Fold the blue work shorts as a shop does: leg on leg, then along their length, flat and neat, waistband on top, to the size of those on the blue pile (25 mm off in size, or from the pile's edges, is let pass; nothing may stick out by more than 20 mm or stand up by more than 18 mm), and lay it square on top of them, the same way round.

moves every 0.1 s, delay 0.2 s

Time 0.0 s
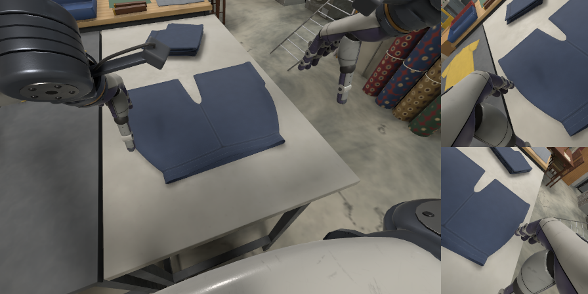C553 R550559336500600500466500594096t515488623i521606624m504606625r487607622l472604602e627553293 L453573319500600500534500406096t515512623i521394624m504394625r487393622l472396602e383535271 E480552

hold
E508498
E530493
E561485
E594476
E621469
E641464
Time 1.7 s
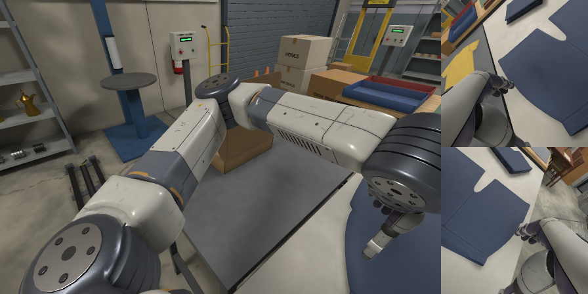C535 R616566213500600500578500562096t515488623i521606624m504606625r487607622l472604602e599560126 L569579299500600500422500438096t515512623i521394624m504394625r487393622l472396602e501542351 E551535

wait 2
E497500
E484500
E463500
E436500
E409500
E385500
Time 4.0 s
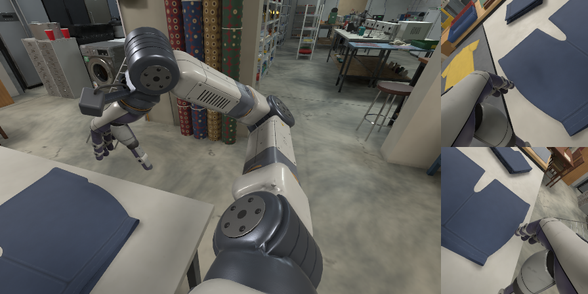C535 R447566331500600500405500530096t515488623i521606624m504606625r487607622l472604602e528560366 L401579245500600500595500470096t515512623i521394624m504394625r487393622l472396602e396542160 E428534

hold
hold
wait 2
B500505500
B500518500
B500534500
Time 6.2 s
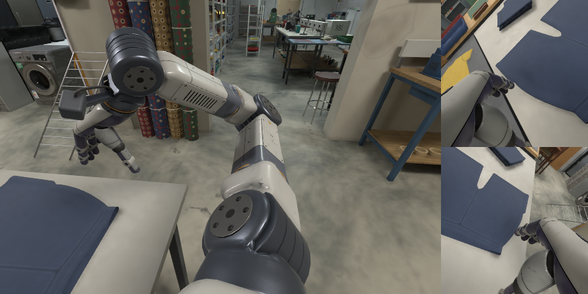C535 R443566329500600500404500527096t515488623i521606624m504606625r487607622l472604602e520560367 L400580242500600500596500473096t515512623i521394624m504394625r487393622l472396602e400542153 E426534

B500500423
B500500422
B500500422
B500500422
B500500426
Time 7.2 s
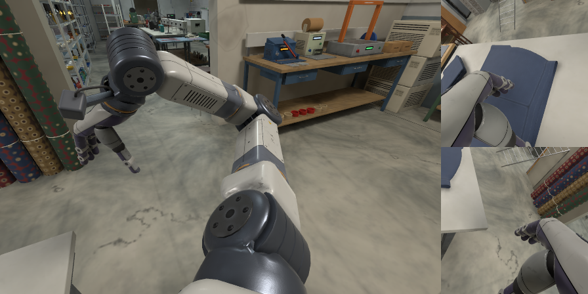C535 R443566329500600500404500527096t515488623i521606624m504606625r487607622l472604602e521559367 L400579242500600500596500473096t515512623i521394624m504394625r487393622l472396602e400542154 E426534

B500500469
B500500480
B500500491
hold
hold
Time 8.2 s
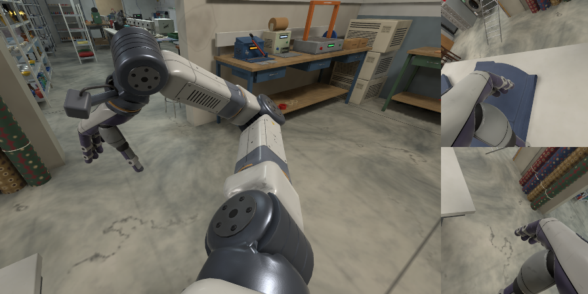C535 R445566330500600500404500528096t515488623i521606624m504606625r487607622l472604602e526560366 L401579243500600500596500472096t515512623i521394624m504394625r487393622l472396602e397542158 E426535

E617515
E639517
E655519
E665520
E670521
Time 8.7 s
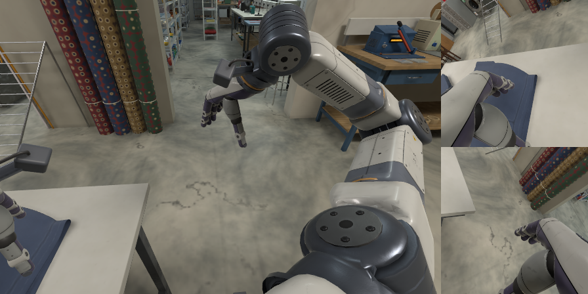C539 R511564344500600500436500577096t515488623i521606624m504606625r487607622l472604602e598558329 L426578296500600500564500423096t515512623i521394624m504394625r487393622l472396602e376540227 E460539

E670521
E662520
E648518
E630516
E607513
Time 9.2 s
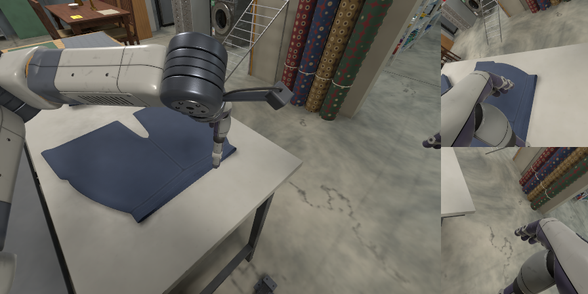C546 R598562292500600500521500598096t515488623i521606624m504606625r487607622l472604602e641556214 L508575329500600500479500402096t515512623i521394624m504394625r487393622l472396602e422538326 E512545

E579510
E549506
hold
hold
hold
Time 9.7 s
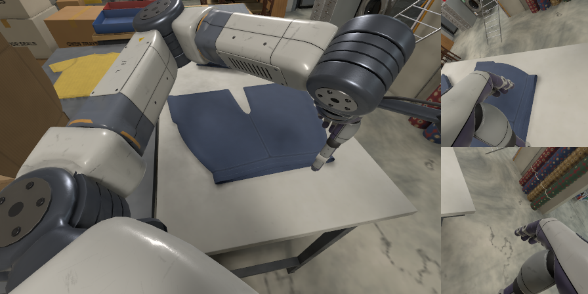C549 R616560240500600500563500577096t515488623i521606624m504606625r487607622l472604602e618554152 L553574315500600500437500423096t515512623i521394624m504394625r487393622l472396602e475537351 E539548

hold
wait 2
R499500507500496500500t500502501i500498501m500498500r500498500l500498501 L494500508501501501500t500498501i500502501m500502500r500503500l500502501
R497501516500492499500t500512501i500488501m500488500r500488500l500491505 L487500517501502501500t500489501i500512501m500512500r500512500l500509505
R495502526500488499500t500511501m500488500r500488500l500492504 L479501528501503501500m500512500r500512500l500508504
R493504531500484499500t500513500i500488500m500488500r500489500l501493503 L473501534502504502500t500487500i500512500m500512500r500512500l501507503
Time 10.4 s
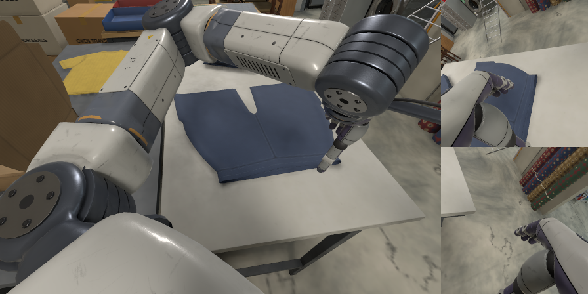C549 R616560237500600500566500576096t515488623i521606624m504606625r487607622l472604602e617556150 L555574313500600500434500425096t515512623i521394624m504394625r487393622l472396602e478537352 E541549

R492504533500482498500t500511500i500489500m500488500r500488500l501489503 L470501537503505502500t500488500i500511500m500512500r500512500l501511503
R491505533500482498500t500511500i500489500m500488500r500488500l500494502 L470502536502505502500t500488500i500511500m500512500r500511500l500506502
R491506532500483499500t500509500i500496500m500497500r500493500l499496500 L471502535502505502500t500490500i500505500m500503500l499504500e448508497
R490507533500482499500t500504500i500497500m500496500r500497500l499501499 L471502536503505502500t500496500i500503500m500504500l499499499
R489507532500482498500t500510500i500495500m500497500r500499500l499500499 L471502535503504502500t500491500i500505500m500503500l499500499
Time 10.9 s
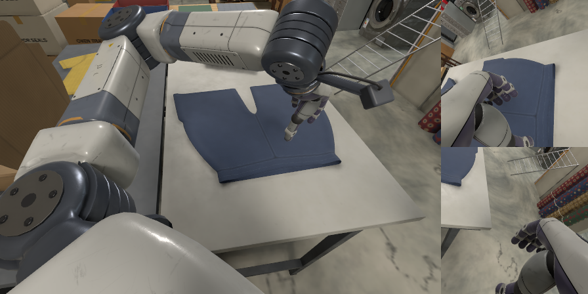C549 R613562253503600501540498592062t515508624i521585626m504586625r488586622l474585610e625566170 L541575331497600504428500430062t515492624i521415626m504415625r488414622l473415610e454542355 E541549

R488508531500482498500t499500500i500498500m500497500l499503498 L471503534502504502500t500501500i500501500m500503500r500501500l499497498
R488509531500482499500t500498500l499502499 L471504534502505502500l499498499
R488509531500483499500l499503499 L472504534503505502500l499497498
R487509530500483499500l499503499 L472504534503504502500
R486509530500482498500 L472504533503504502500
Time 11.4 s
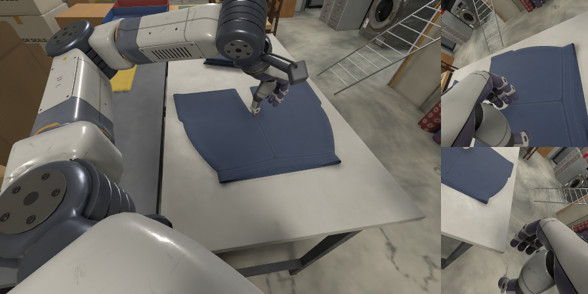C549 R608566269505600501511499599051t515515624i521580626m504582625r488583622l473582611e628572188 L527576348494599508423500436051t515485624i521419626m504418625r488417622l473418611e430547350 E541549

R485510530500482498500 L472504532503504502500
R485511529500482499500 L472505532503505502500
R485511529500483499500 L473505531502505502500
R484511528500483499500 L473505530502504502500
R484511527501482499500 L474505529503504502500
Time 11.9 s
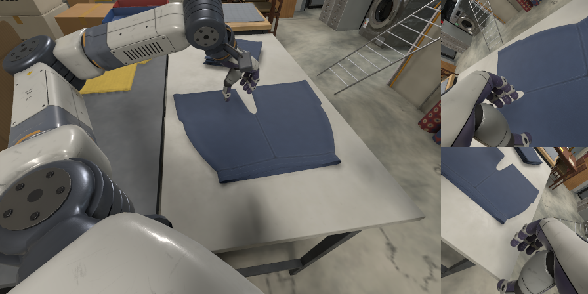C549 R599571286507600502475500597055t515512624i521581626m504582625r488583622l473581611e627576205 L510578368491598515417501444055t515488624i521418626m504418625r488418622l473419611e414550342 E541549

R483511526501482499500 L475506528503505501500
R480511524501483500500 L476507527502505501500
R477511523501483500500 L476508526502504501500
R473513523501482500500 L476509526502504501500
R470514522501482500500 L476510526502505500500
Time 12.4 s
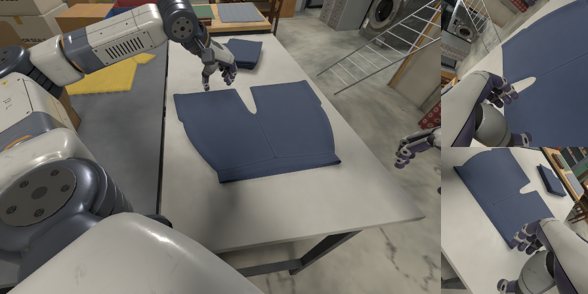C549 R590577301507600505445500583055t515512624i521581626m504582625r488583622l473581611e623579219 L496581384489597519412500452055t515488624i521418626m504418625r488418622l473419611e405552335 E541549

R466515521501483499500 L476512525502505500500
R462516521501483499500 L476514525502505501500
R460516520501483500500 L477514524502504501500
R458516519501482500500 L478515524502504501500
R457516517501483500500 L479515523502505500500
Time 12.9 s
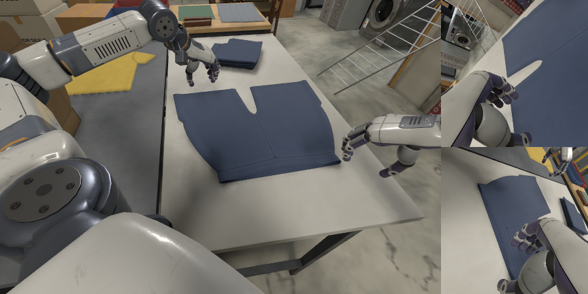C549 R573585313506599509421500561055t515512624i521581626m504582625r488583622l473581611e616582234 L484587397490597524409500460055t515488624i521418626m504418625r488418622l473419611e401552331 E541549

R457516516501484500500 L479516522502505500500
R457517516501485500500 L480516520502504501500
R456517515501485500500 L481516520502504501500
R456517514501485500500 L482516519501504501500
R455516514501485500500 L482516518501503500500
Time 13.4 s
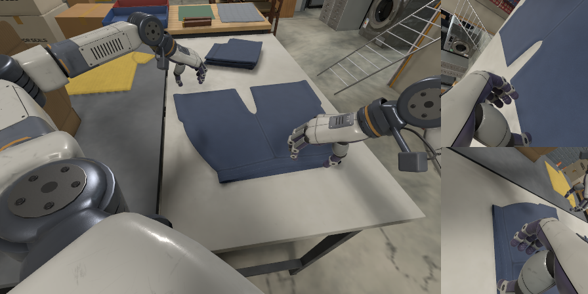C549 R550594322503599511406499534055t515512624i521581626m504582625r488583622l473581611e604586249 L472596410491596527405500467055t515488624i521418626m504418625r488418622l473419611e400553330 E541549

R455516513501486500500e475496523 L483516517502503500500
R454516512501486500500e481485522 L482516517502504501500
R455516512501487500500e484476522 L483516517502504501500
R455516512501487500500e481473523 L483516517501503501500
R455517512501487500500e476474523 L484517516501503501500
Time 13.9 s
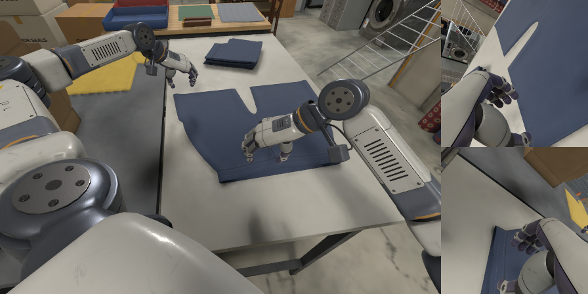C549 R526603330501599513400500507055t515512624i521581626m504582625r488583622l473581611e591584261 L463604420492595531403500474055t515488624i521418626m504418625r488418622l473419611e402554332 E541549

R457516511501487500500e472476522 L484516515502503500500
R464513509501489501500e474480518 L487513512502503500500e506500506
R475509506501493501500e480486512 L491509508
R487504503 L496503505501501500500
R497501500500499500500
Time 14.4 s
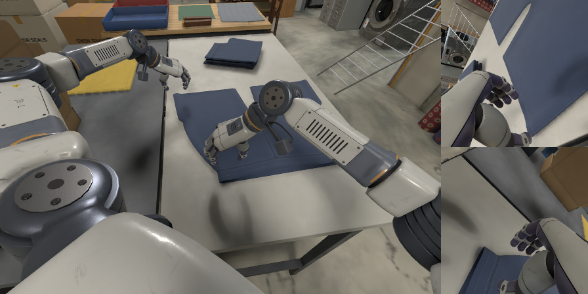C549 R503611335498599513401500484055t515512624i521581626m504582625r488583622l473581611e578570273 L455613427493594533402500480055t515488624i521418626m504418625r488418622l473419611e405555335 E541549

hold
R500500500
hold
hold
L501500500
hold
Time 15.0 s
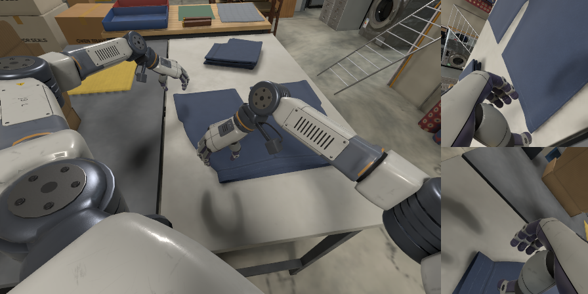C549 R500612336497599514402500481055t515512624i521581626m504582625r488583622l473581611e574569275 L453614429494594534402500481055t515488624i521418626m504418625r488418622l473419611e406555335 E541549

L501500500
hold
hold
R501503500 L500503500
R501508500e501499500 L500507500
R501513499e503498499 L500512501500500499500
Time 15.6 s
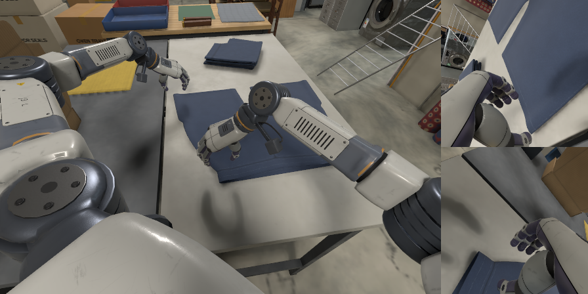C549 R500612336497599514402500481055t515512624i521581626m504582625r488583622l473581611e574569275 L454614429494594534402500481055t515488624i521418626m504418625r488418622l473419611e406555336 E541549

R502515499e503500499 L500515501500500498500
R502517499e502506498 L499516501500500498500
R502518499e500509498 L499516501
R501517499e500510497 L499516501500500498500
R501517499e499510498 L500516500
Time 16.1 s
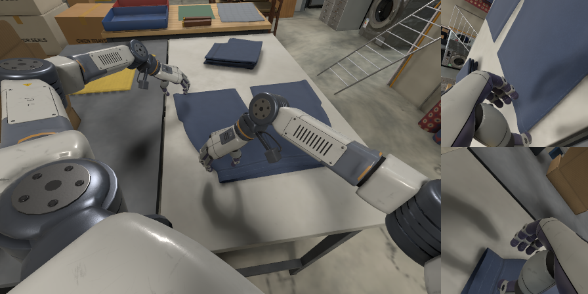C549 R500619336498599514402500481055t515512624i521581626m504582625r488583622l473581611e575570274 L454620429496594534402502481055t515488624i521418626m504418625r488418622l473419611e407556336 E541549

R501514499e500507498 L500513500
R501510499 L500509500501500499500
R500505499 L499505500
L499503500
hold
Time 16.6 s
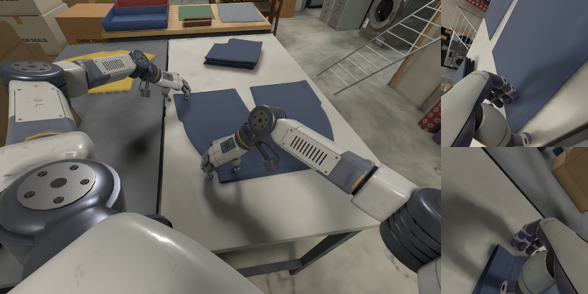C549 R501627335497599514402500481055t515512624i521581626m504582625r488583622l473581611e575574273 L454627430498594534402505481055t515489624i521418625m504418625r488418622l473419611e408558337 E541549

Rt502500500i500501500
Rt502505500i500495500m500495500r500495500l499505498 Lt501494500i500505500m500505500r500505500l499495498
Rl499505498 Ll499495498
Rm500495500r500495500l499504498 Li500505500m500505500r500505500l499496498
Rt501505500i500495500m500495500r500495500l499504498 Lt501495500i500505500m500505500r500505500l499496498
Rt501505500i500495500m500495500r500495500l499504498 Li500505500m500505500r500505500l499496498
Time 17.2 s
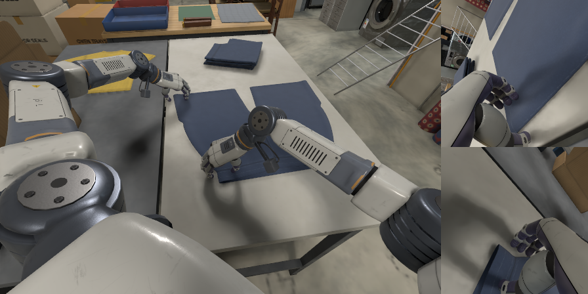C549 R501627335498599514402500481051t514512624i521579626m504578625r488579622l473582611e575574274 L454627430498594535402505481050t514486624i521420626m504422625r488421622l473418611e408558338 E541549

Ri500495500m500495500r500495500l499504498 Lt501496500i500506500m500505500r500505500l499496498
Rt501500500i500494500m500495500r500495500l499508498 Lt501496500i500506500m500505500r500505500l499492498
Ri500494500m500495500r500495500 Lt501496500i500506500m500505500r500505500
Ri500494500m500495500r500495500 Lt500496500i500507500m500505500r500505500
Ri500494500m500495500r500495500 Lt500496500i500507499m500505500r500505500
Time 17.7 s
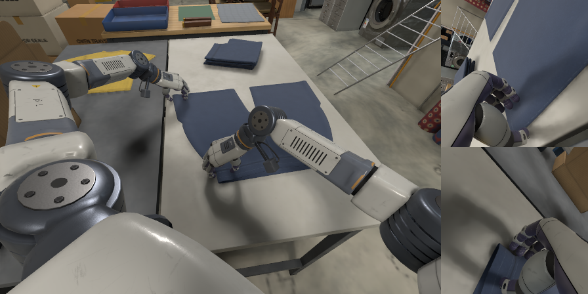C549 R501627335497599514402500481042t513515624i521574626m504571625r488572622l473584611e575574274 L454627430498594535402505481039t515481624i521424626m504429625r488429622l473416611e408558338 E541549

Ri500493500m500495500r500495500 Lt500496500i500508499m500505500r500505500
Ri501493499m500494499r500495500 Lt500496500i501508499m500505500r500505500
Ri501492499m500494499r500494500 Lt500496500m500505500r500505500
Ri500493500m500495500r500494500 Lt500496500i500506500m500505500r500505500
R501503501m500496500r500494500 Lt500496500i500506500m500505500r500505500
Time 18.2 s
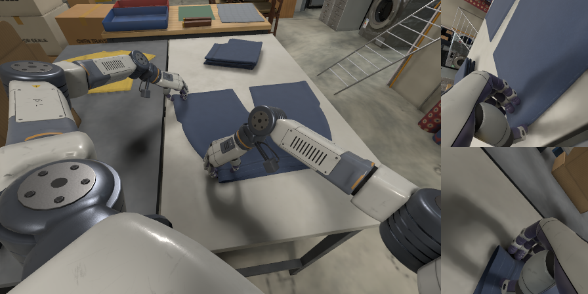C549 R501627335497599514402500481036t513514624i521566626m504563625r488564622l472590609e575574274 L454627430499594535402506481027t515476624i521431626m504437625r488437622l472410609e408558338 E541549

Ri500495500m500495500r500494500 Lt500496500i500501500m500506500r500505500
Ri500493499m500495500r500494500 Lt500496500m500506500r500505500
Ri500492499m500495500r500494500 Lt500496500m500506500r500505500
Ri500493499m500494499r500494500 Lt500496500m500506500r500505500
Ri500494500m500494500r500494499 Lt500496500m500506500r500506500
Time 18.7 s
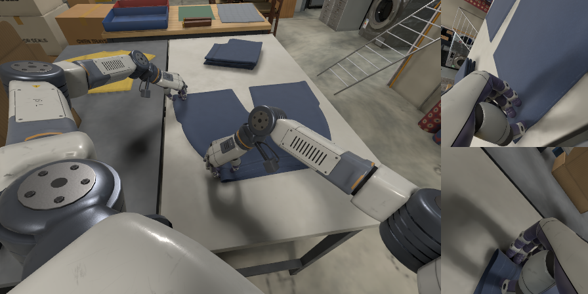C549 R501627335497599514402500481028t513514624i521558626m504556626r488555622l472590609e575574274 L454626430499594535402506481016t515470624i521433626m504446626r488444622l472410609e408558338 E541549

Ri500495500m500494500 Lt500496500r500506500
Ri500494499m500495500 Lt500496500m500502499
Rt502511499m500498498 Lt500495500
Rt503524496i499490496m501495497 Lt500495500
Rt504536491i498485493m501492495l501499500 Lt500495500
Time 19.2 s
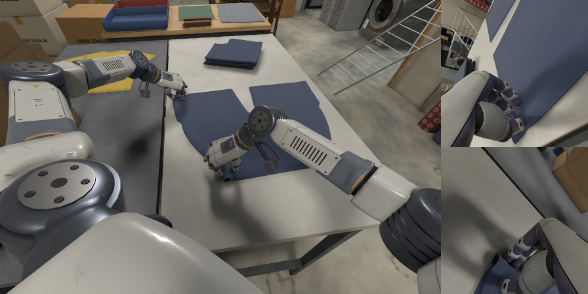C549 R501627335497599514402500481019t513515624i521550625m504548626r488547621l472590609e575574274 L454626430499594535402506481006t515464625i521432626m504453626r488453622l472410609e408558338 E541549

Rt505534490i498486493m501491496 Lt500495500
Ri498487493l500499500 Lt500493500
Rt504528490l500498501
Rt504528490 Lt500494499i500502500r500498500
Rt504528489 Lt501484494i500511498m500505498
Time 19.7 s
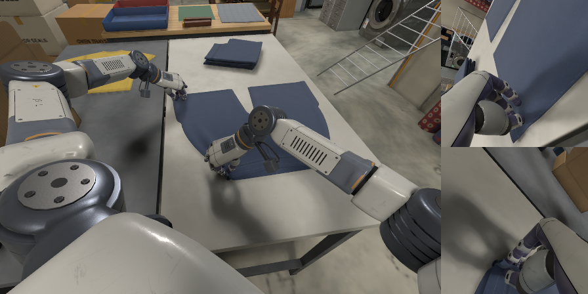C549 R501627336498599514402500481000t514529623i521543623m507544624r488547621l473589609e575574274 L454626430499594535402506481002t515460626i521432626m504452626r488453622l472410609e408558338 E541549

Rl500501500 Lt503473488i499517495m501509496l501501500
Rt504528489 Lt504466482i499521493m501511494
Lt503471485l500502500
Ll500502501
Lr500501500l500502501
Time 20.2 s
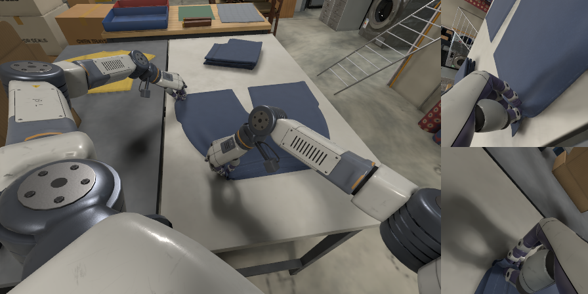C549 R501627336498599514402500481000t514530623i521544623m507545624r488547621l472588610e575574274 L454626430499594535402506481000t517450623i521435625m505455625r488452622l473411609e408558338 E541549

hold
Li498520493l500499500
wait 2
R500501500 L500501501
R500498500 L500498501
R501495500 L501492502
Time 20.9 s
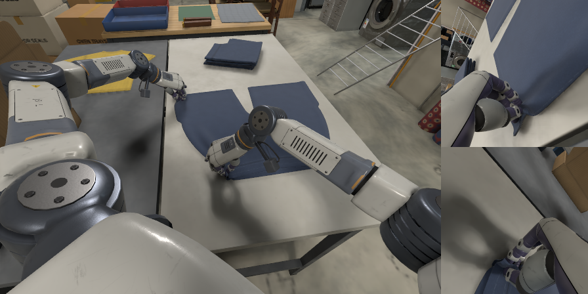C549 R501627336498599514402500481000t514530623i521544623m507545624r488547621l472588610e575574274 L454626430499594535402506481000t518449623i522435626m507455624r488453622l472412610e408558338 E541549

R502491500 L502487501
R502489500t503521493i498489495m498495497 L503484501
R502489500t502512497i499494497m497497499l500502499 L503484501
R502489500t502511498m498498499 L503485501499500500500
R502489501t502511497 L503485501
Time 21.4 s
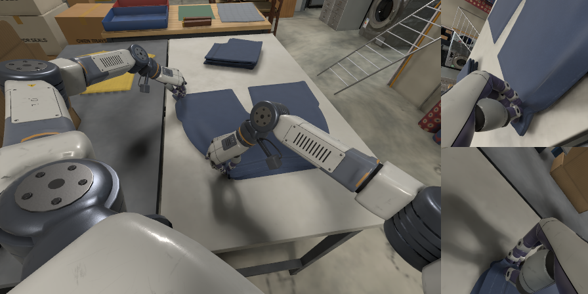C549 R502623335497599514402500481000t514531623i521544624m507545624r488547621l472588610e576572273 L455622430498594535402505481000t518449623i522435626m507455624r488453622l472412610e408557337 E541549

R502489501i499494497m500497498 L503485501
R502490500 L503485501
R502492500499500501500 L502488501
R502494500 L501492500
R501497500500500500500 L501496500
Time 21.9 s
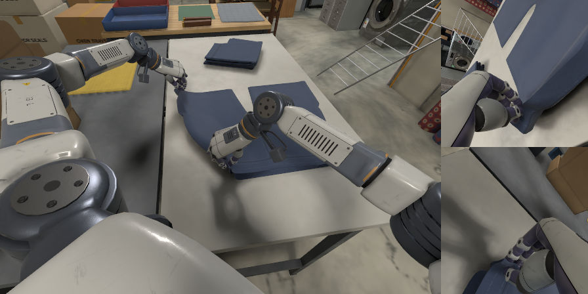C549 R503617336497599514402500481000t514531623i521545624m504546625r488546621l472587610e577570273 L456613430498594534402505481000t518449623i522435626m507455624r488453622l472412610e407555337 E541549

hold
hold
hold
hold
R499502500 L499504500
R498505500 L498509500
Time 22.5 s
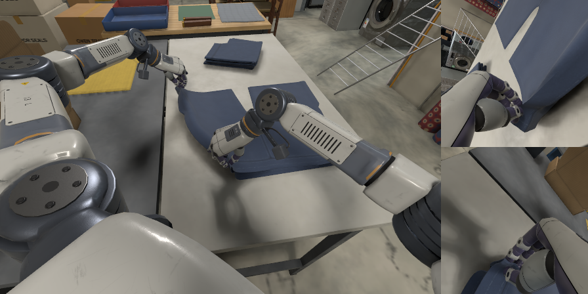C549 R503616336497599513402499481000t514531623i521545624m504545625r488546621l472587610e578569273 L457611430498594534402505481000t518449623i522435626m507455624r488453622l472412610e407555337 E541549

R497510499e498502501 L496515499
R496512499 L495519499
R496513499 L495521498
R496513499 L496520499501500500500
R497511499 L496516499
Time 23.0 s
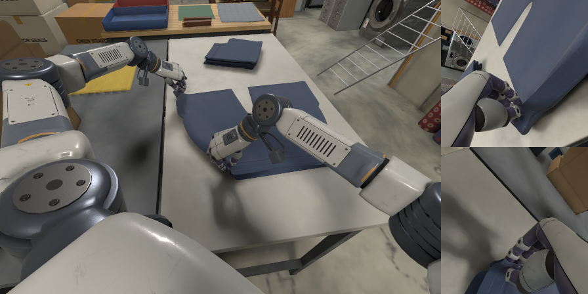C549 R502620335497599513402500481000t514531623i521545624m504545625r488546621l472587610e577570273 L455618430498594534402505481000t518449623i522435626m507455624r488453622l472412610e407556337 E541549

R498507500 L497511499
L498506499
hold
L500500500
hold
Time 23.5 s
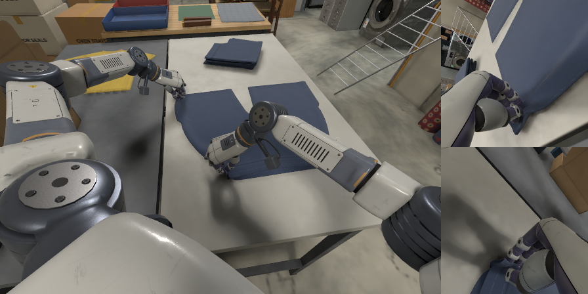C549 R501624335497599513402499481000t514531623i521545624m504545625r488546621l472587610e575573273 L454624430498594535402505481000t518449623i522435626m507455624r488453622l472412610e408557337 E541549

R500501500i499494498r500501501l500502499 Lt501474485m498506496r500499500
Rt502506498i499502500m500505500r499507502l500499500 Lt500486493i498513496m498499499r500496500l500501500
Rt501496500i500513502m500518502r499517502l500494501 Lt499509500i499501499m499484502r498480503l500507501
Rt501490501i501526502m500528503r498526502l501492500 Lt499525501i500493499m499471503r499479501l500509500
Rt501488502i500522501m501521501r499517499l501492499 Lt499526501i500491500m499475502r500481499l501509499
Ri500516500m501511499r500507499l500497498 Lt498525501r500491498l500503498
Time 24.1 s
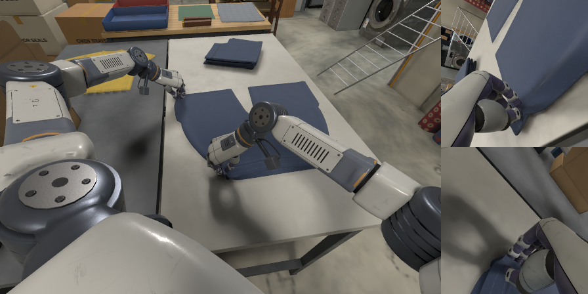C549 R501624335497599513402499481009t515530623i521553625m503557626r487558623l472581611e575573273 L454624430498594535402505481000t517452623i521435625m505449624r487441624l472419611e408557337 E541549

Rt500497500i499506499r501504499 Lt499512500m500494499r501494499
Rm500501499r501504499l500501499 Lm500497500l500500499
hold
hold
hold
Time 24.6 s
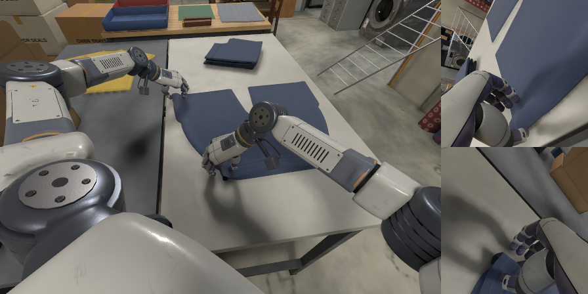C549 R501624335497599513402499481037t515521624i521573625m504573625r487573622l473576609e575573273 L454624430498594535402505481038t515479624i521426625m504427625r488426622l473424609e408557337 E541549

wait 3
R500499500
R500497499 L500498499
R500494499 L500495498
R500493499 L500493498
R500494499 L500493498
R501496499
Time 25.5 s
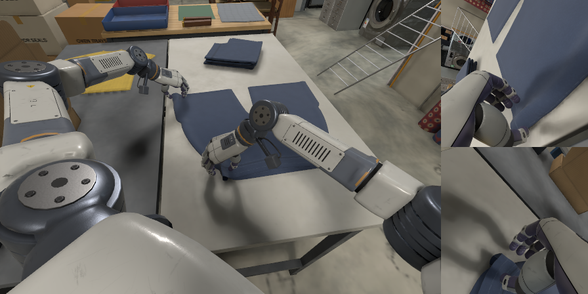C549 R501623335497599513402499481038t515520624i521573625m504573625r487574621l473576609e576572273 L454623429498594535402505481038t515480624i521426625m504427625r488426622l473425609e407557336 E541549

L500499499
hold
L500500500
Lt500495500i500505500m500505500r500505500l500505500
R499501500 L498500500500500499500
L496501500500499498500i500505500m500505500r500505500
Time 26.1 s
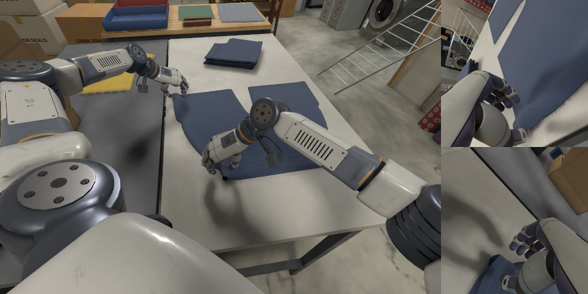C549 R501621335497599513402499481038t515520624i521573625m504573625r487574621l473576609e576572273 L454622429498594535402505481038t515480624i521426625m504427625r488426622l473425609e406557336 E541549

R500502500500500501500 L493502500500499498500t500493499i500504499m500502499
R500503500500500502500 L492502500501500497500t500499500i500501500m500501500
R500505499500500503500 L492503499501500496500t500495499i500504499m500502499
R500505499500500503500 L493505499501500496500t500502500i500499500m500499500
R500506499500500502500 L495507499500500497500m500499500
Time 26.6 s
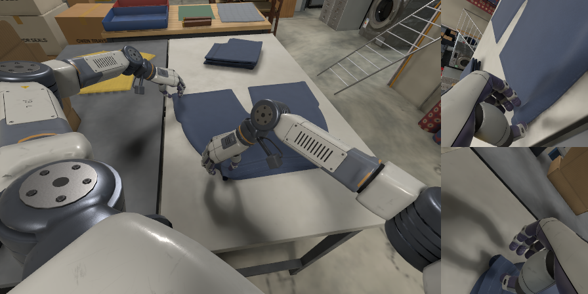C549 R501622335495599513402498481038t515520624i521573625m504573625r487574621l473576609e577573273 L451622429502594535402509481025t515472624i521433625m504432625r488432622l473429609e405557335 E541549

R500507499499500502500 L496508500500500498500t500503501i500498501m500499501
R500507499499500502500 L498509499
R501506499500500502500 L499508499501500499500
R501505499500500502500 L500507499
R500504500 L500507500
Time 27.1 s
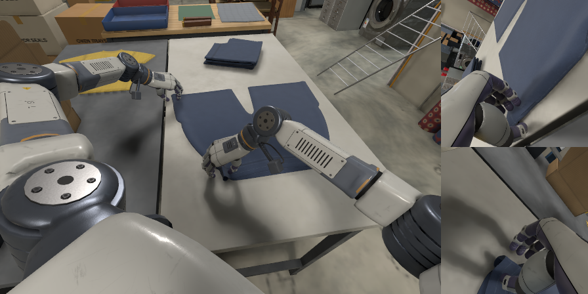C549 R501626334491599512402493481038t515521624i521573625m504573625r487574621l473576609e577576272 L449626428506593536403513481027t515474624i521432626m504432625r488432622l473429609e405557334 E541549

R500504501
hold
Rt502499501 Lt503502501
Rt503499501
Rt502504500i500496500m500495500r500495500l500495500 Lt503497501i500506500m500506500r500505500l500505500
Rt502505500 Lt502496501
Rm500495500l500495500 Lt502495500i500506500m500506500r500505500l500505500
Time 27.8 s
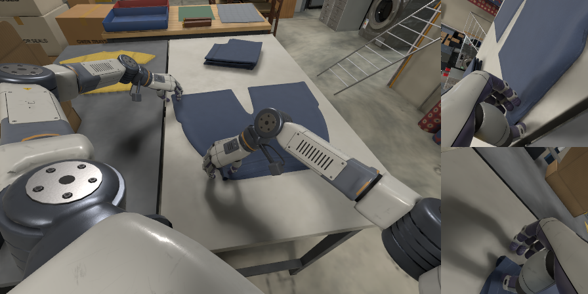C549 R501626334490599513402492481037t514521624i521573625m504573625r487574621l473576609e577578272 L449626429506593537403514480026t513473624i521432626m504432626r488432622l473430609e405558335 E541549

Rt501504500i500497500m500495500r500496500l500495500 Lt502494500i500507500m500506500r500505500l500505500
Rt501504500i500497500m500495500r500496500l500495500 Lt502494500i500507500m500506500r500505500l500505500
Rt501504500i500496500m500495500r500496500l500495500 L501506501t503495500i500507500m500506500r500505500l500505500
Rt501499500i500497500m500495500r500496500l500495500 Lt503494500i500508499m500506500r500505500l500505500
Ri500497500m500495500r500496500l500495500 Lt502494500i500509499m500506500r500505500l500505500
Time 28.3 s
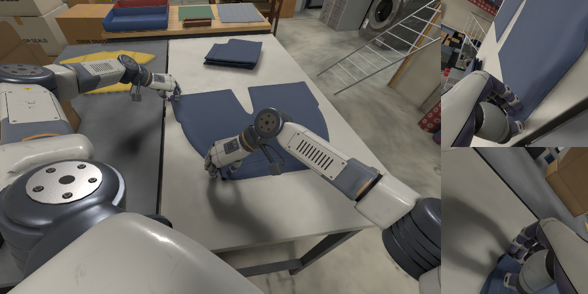C549 R501626334490599513402492481025t514525624i521567625m504564625r487566621l472567609e577578272 L449626429506593537403514481010t513467625i521442626m504443626r488441622l472438609e405558335 E541549

Ri500496500m500495500r500496500l500495500 L499506500499500500500t501495500i500504499m500506500r500506500l500505500
Rm500495500r500496500l500495500 Lt501494500m500506500r500506500l500505500
Ri500496500m500495500r500496500l500495500 Lt501494500m500505499r500506500l500505500
Ri500496501m500495500r500495500l500495500 Lt500494500r500505499l500505500
Rm500495500r500495500l500495500 Lt500494499
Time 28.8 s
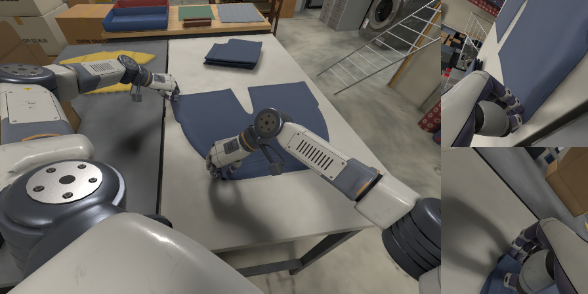C549 R501626334490599513402492481020t514525624i521562625m504557625r487561621l472560609e577578272 L449626428507593537403515480000t515460625i521446626m504451626r488448622l472445609e405558335 E541549

Ri500495500m500495500r500495500l500495500 Lt501487495i500510497m501505498
Ri500493500m500494500r500495500l500494500 Lt503474489i499518494m501508496l501501500
Ri500493499r500495500 Lt504467483i498523490m502511494
Ri500493499m500496499r500495500l501497500
Rt501502500i500495499m500499499r500495500 Lm502508495
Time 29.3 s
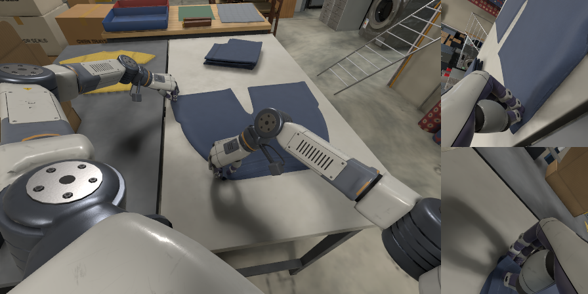C549 R501626334490599513402492481013t514525624i521556626m504550626r487553622l472552609e577578272 L449626428507593537403515480000t515454624i522447626m503453626r488453621l472450609e405558335 E541549

Rt502515498i500493498m500496498 Lt505472485
Rt504527492i499487494m500493496
Rt505535487i498484492m501491495
Ri498485492 Li497522490
Ri497486493
